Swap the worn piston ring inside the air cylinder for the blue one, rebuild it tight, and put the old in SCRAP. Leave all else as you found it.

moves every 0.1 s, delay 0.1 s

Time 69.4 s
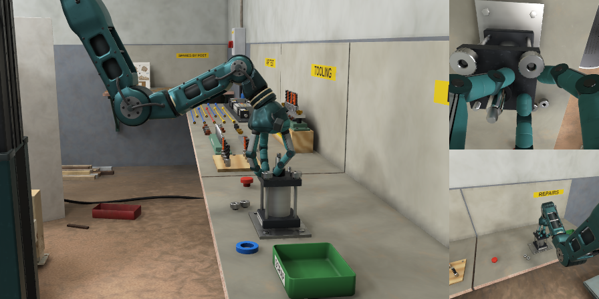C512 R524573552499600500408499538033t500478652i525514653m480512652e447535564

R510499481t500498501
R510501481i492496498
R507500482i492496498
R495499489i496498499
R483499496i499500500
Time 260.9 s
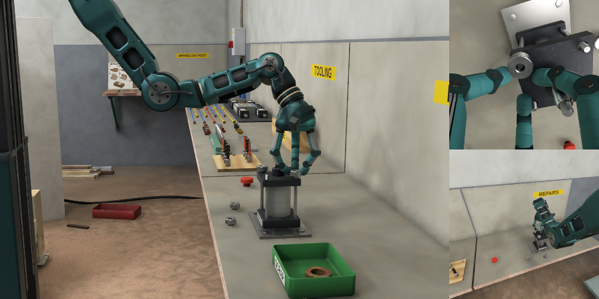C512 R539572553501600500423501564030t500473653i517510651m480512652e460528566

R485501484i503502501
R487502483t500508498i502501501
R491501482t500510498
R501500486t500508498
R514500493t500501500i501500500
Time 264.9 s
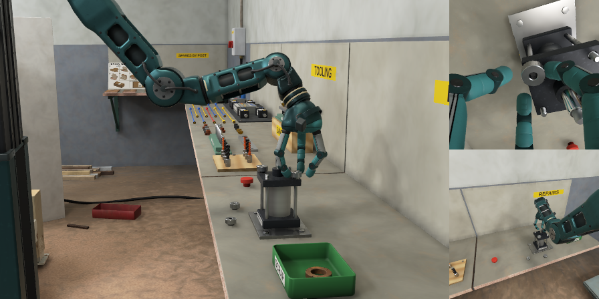C512 R542572554500600500423500564034t500476653i524514654m480512653e464525566

R485501498
R484501490i499499500
R490501487
R499501484t500503499i503502502
R504501487499495501500t500506498i502501501
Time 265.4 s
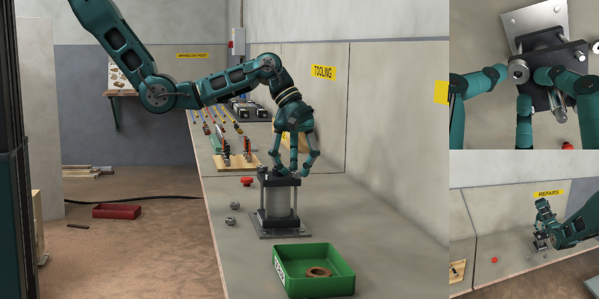C512 R539572550500600500423500564032t500473654i519511652m479512652e460528565

R504500493500483500500t500505498
R502500499500475500500t500502499i501501500
R501500500500472500500t500499500
R501500500500478500500
hold
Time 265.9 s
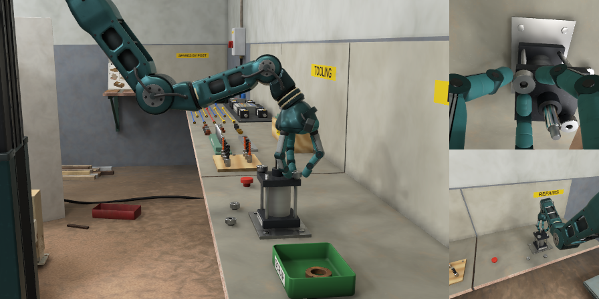C512 R540572549500600500405500530031t500476652i520512652m479512652e459529562

hold
R500500500500500500500
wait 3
Rt500502500i498499500m502499500
Rt500504500i496498500m504497500
Rt500504500
Rt500504500i496498500m505497500
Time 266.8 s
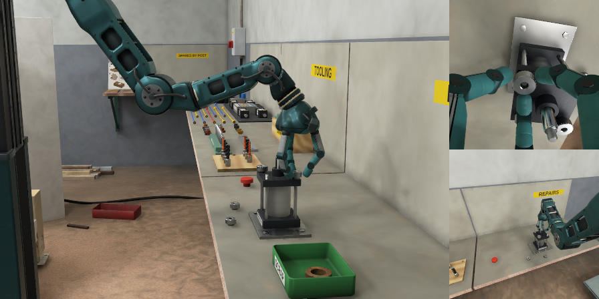C512 R540572548500600500404500528026t500478652i518511652m482511653e459529561

Rt500504500i496497500m505497500
Rt500505500i500500499m501500500
Rt500506497i491495495m509495495
Rt500517490i477487485m523487484
Rt500527483i465480474m535480472
Rt500529482i464479471m536479470
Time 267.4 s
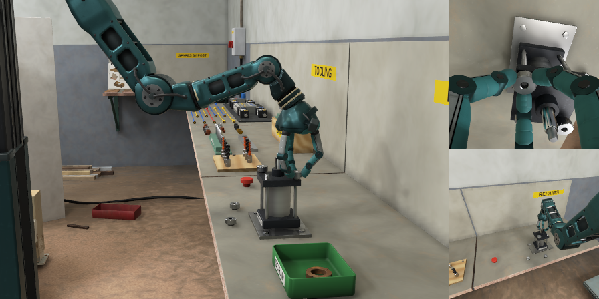C512 R540573548500600500404500529019t500483651i516509652m485509652e459529561

R500499500500501500500t500528482
R500499500500507500500
R500499500500514500500
R499499500500521500500
R499499501500525500500
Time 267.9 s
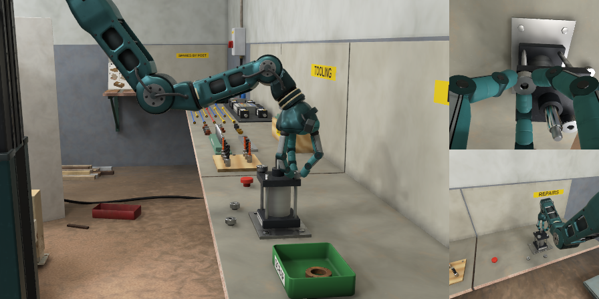C512 R540573548500600500411500546018t500483651i515509651m485509652e460528563

R499499501500528500500
R499499501500530500500
R499499500499529500500
R499499501499527500500
R499499501500523500500
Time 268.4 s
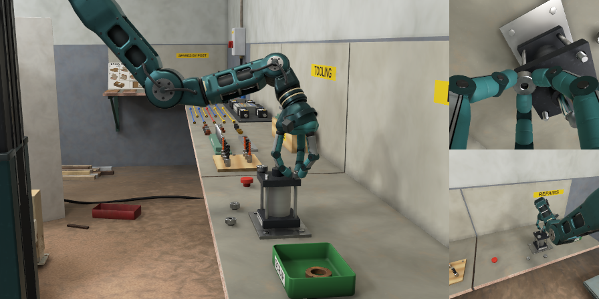C512 R540573548500600500446500584018t500483651i515509651m485509652e465524566

R499499500500518500500
R499499500500511500500
hold
hold
Rt500521488i472484481m528484480
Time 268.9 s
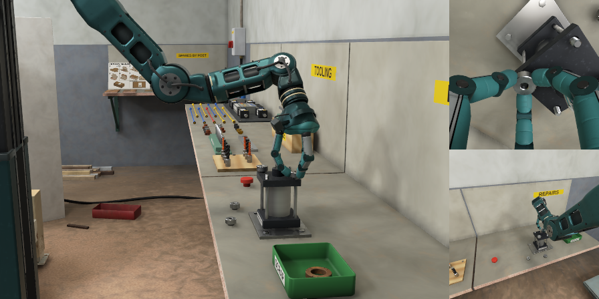C512 R540573548500600500462500592018t500483651i516509651m485509652e467522566

R499498501t500508497i490494495m511494495
Rt500499500i500500501m500500501
Rt500499500i501501500m499501500
Rt500499499i501501499m499501499
Rt500499499i501501499m499501499
R500500500t500495499i504503499m495503499
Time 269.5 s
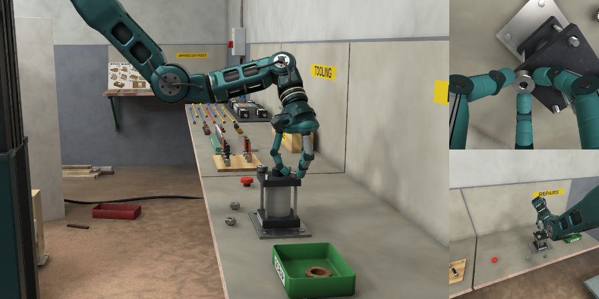C512 R540572549500600500462500592024t500479652i518510652m483510652e468522566

Rt500494500i505503500m494503500
Rt500494501i504503501
Rt500498501
hold
hold
R500497500
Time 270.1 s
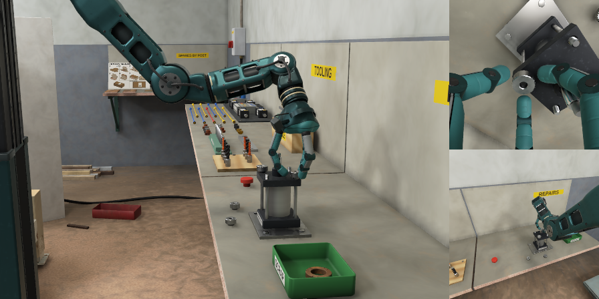C512 R540572549500600500462500592036t500474652i523513652m477513652e468522566

R500487501500498500500
R498474502500495500500
R493464508500491500500
R486461516500488500500
R476471526500487501500
